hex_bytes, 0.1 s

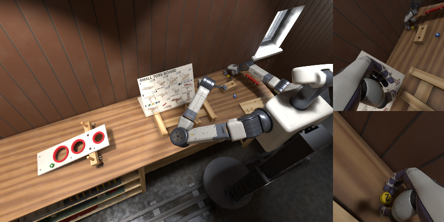R 617 1343 1261, 0 100 0, -63 0 78, 32, tips 15 23 124, 23 71 125, 6 69 125, -9 40 66, -21 39 59. L 305 1060 846, 0 100 -1, -19 -1 -98, 14, tips 15 -32 124, 21 -62 125, 4 -62 125, -12 -62 121, -27 -64 109. Base. Camera 1362, 5 84 55, 100 -6 0

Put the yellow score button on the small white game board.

800800800800800800BCF80080C8008007F4800800800800800800800800800800800800800800800800D88800800800800800800800800800800800800800800800800800800
